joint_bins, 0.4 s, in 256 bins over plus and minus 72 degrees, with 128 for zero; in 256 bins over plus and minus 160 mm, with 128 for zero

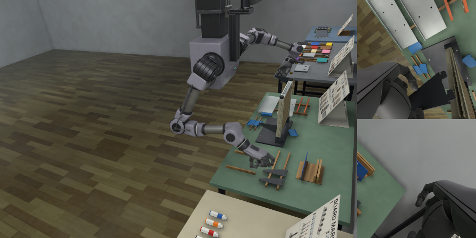R joints -32 8 130 -1 -47 0, 351 -303 193, 26 -11 -96, 96 11 25, 29, tips 15 16 109, 24 77 109, 5 44 74, -11 40 66, -27 37 60. L joints -22 86 76 125 -98 87, 260 554 310, -1 -97 -24, 48 -22 85, 20, tips 15 -22 108, 23 -70 110, 5 -43 68, -12 -41 60, -27 -39 55. Torso joints 547. Base. Camera 591 -1372 1095, -47 73 -49, 87 49 -10

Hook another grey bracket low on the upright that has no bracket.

128 128 128 128 128 128 77 128 128 128 128 128 128 128 128 128 128 128 128 128 128 128 128 128 128 128 128 128 13 128 128 128 128 128 128 128 128 128 128 128 128 128 128 128 100 128 128 128
